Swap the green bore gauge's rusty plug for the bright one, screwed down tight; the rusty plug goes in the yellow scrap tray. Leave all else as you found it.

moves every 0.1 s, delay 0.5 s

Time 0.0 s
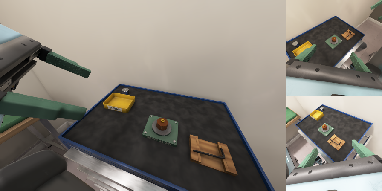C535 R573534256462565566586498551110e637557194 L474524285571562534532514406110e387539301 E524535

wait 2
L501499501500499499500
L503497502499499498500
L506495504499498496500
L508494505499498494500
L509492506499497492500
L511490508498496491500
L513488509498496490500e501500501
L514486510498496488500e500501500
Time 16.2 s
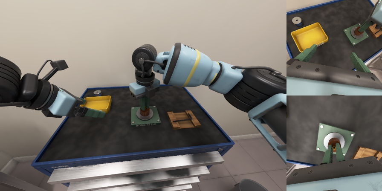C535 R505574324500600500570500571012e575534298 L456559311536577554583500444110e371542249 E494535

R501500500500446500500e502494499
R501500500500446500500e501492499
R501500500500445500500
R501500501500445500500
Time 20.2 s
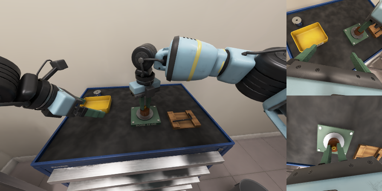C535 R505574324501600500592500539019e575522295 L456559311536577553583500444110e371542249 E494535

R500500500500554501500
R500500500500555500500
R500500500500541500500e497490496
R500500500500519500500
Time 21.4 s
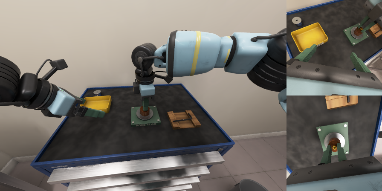C535 R505573324500600499516499401019e574512292 L456559311536577554583500444110e371542249 E494535

R500500501500464500500
R500500501500450500500
R500500500500446500500
R500500500500445500500
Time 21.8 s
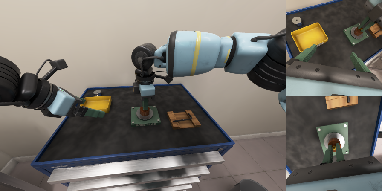C535 R505574323500600499517499401012e574513292 L456559311536577554583500444110e371542249 E494535

R500500500499445500500
R500500500499446499500
R500500500500446499500e500506502
R500500500500445500500
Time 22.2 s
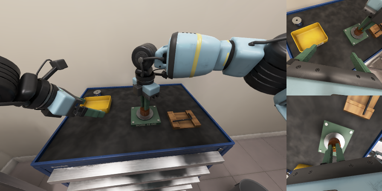C535 R505574324500600499566500425012e575515293 L456559311536577554583500444110e371542249 E494535

R501500500500445500500
R501500500499445500500
R501500500499446499500
R501500500500445499500e501505501
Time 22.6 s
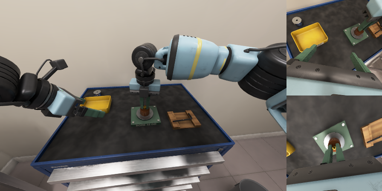C535 R505573324500600500600500507012e575520295 L456559311536577554583500444110e371542249 E494535

R501500500500445500500
R501500500500446500500
R501500500500446500500
R501500500500445499500
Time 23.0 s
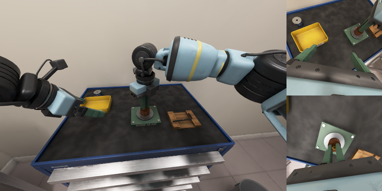C535 R505573324500600499571501571012e576523296 L456559311536577554583500444110e371542249 E494535

R501500500500445499500
R501500501499445499500e500502500
R501500501499446500500
R501500501500445500500
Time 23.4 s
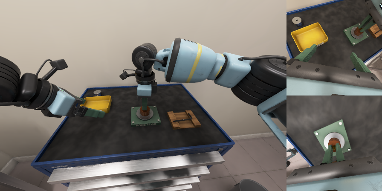C535 R504573324500600500497500600012e576526297 L456559311536577554583500444110e371542249 E494535

R501500501500445499500
R501500501500445499500
R501500501500445500500
R500500501500445500500
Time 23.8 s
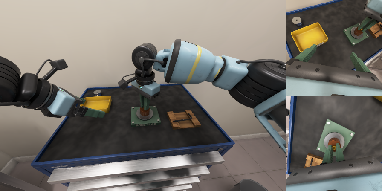C535 R504573323500600499425500566012e575529297 L456559311536577554583500444110e371542249 E494535

R500500501500446500500
R500500501500460500500
R500501501500481500500
hold
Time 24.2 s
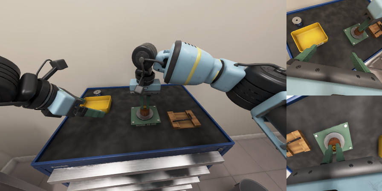C535 R505573323500600499401500490012e575531298 L456559311536577554583500444110e371542249 E494535

hold
R500501501500501500510
R500501501500501500507
hold
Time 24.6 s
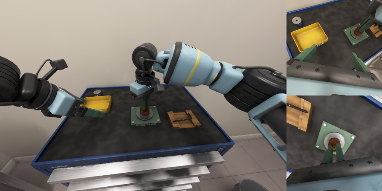C535 R505573324500600500428500431012e575533298 L456559311536577554583500444110e371542249 E494535

R499500500500514500500e500494499
R499499499500536500500
R500499500500551500500
R500501500500554500500
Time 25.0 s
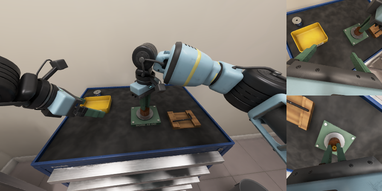C535 R505573324500600500429500430022e575533298 L456559311536577554583500444110e371542249 E494535

R500500500500555500500
R500500500501555500500
R500500500501555500500e501492498
R500500500500555500500
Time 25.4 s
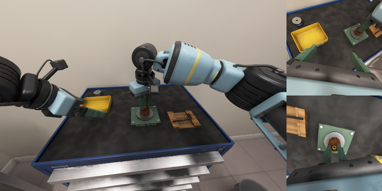C535 R505574324500600499405500468019e575532298 L456559311536577554583500444110e371542249 E494535

R500500500500554501500
R500500500501554500500
R501500500501555500500
R500500500500555500500
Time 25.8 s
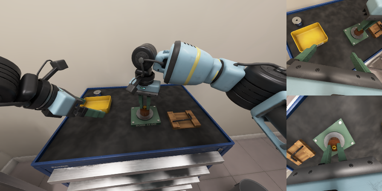C535 R505574324500600500412501548019e575530298 L456559311536577554583500444110e371542249 E494535

R500500500500555501500e500491498
R499500500500555501500
R500500500501554500500
R500500500500554500500
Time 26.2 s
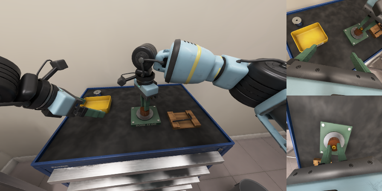C535 R505574324501600500464501593019e575528297 L456559311536577554583500444110e371542249 E494535

R500499500500554500500
R500500500500555500500
R500501500501555500500e499490497
R500500500501555500500
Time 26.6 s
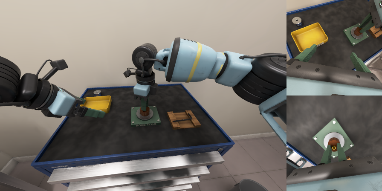C535 R505574324500600499553500585019e576525296 L456559311536577554583500444110e371542249 E494535

R500499500500555500500
R500500500500555500500
R500500501501554500500e499489496
R500500500501554501500
